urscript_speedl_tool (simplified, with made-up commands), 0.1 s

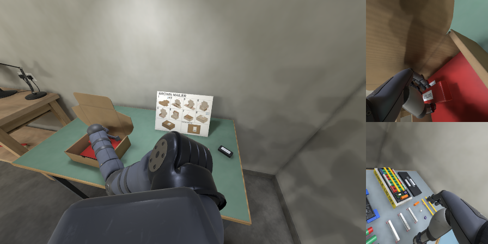R 390 471 -402, 17 98 5, 95 -18 25, 94, tips 16 -8 124, 21 100 126, 4 102 125, -12 103 122, -28 102 104. L -526 593 532, -53 85 -5, 5 -3 -100, 36, tips 14 -15 124, 20 -64 126, 4 -70 125, -12 -60 122, -28 -61 109. Base. Head 83 39. Camera 1494, 0 63 77, 100 0 0

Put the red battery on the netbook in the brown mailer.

right: speedl(in_tool([0.000, 0.000, 0.000, 0.00, 0.00, 0.00]), a=5)
right: rq_move(4)
right: set_thumb([0.000, 0.000, 0.000])
right: set_index([0.000, 0.000, 0.000])
right: set_middle([0.000, 0.000, 0.000])
right: set_ring([0.000, 0.000, 0.000])
right: set_little([0.000, 0.000, 0.000])
left: speedl(in_tool([0.051, -0.006, 0.078, 0.00, 0.00, 0.00]), a=5)
left: rq_move(197)
left: set_thumb([0.000, 0.000, 0.000])
left: set_index([0.000, 0.000, 0.000])
left: set_middle([0.000, 0.000, 0.000])
left: set_ring([0.000, 0.000, 0.000])
left: set_little([0.000, 0.000, 0.000])
set_base([0.000, 0.000, 0.00])
set_head([0.00, 0.00])
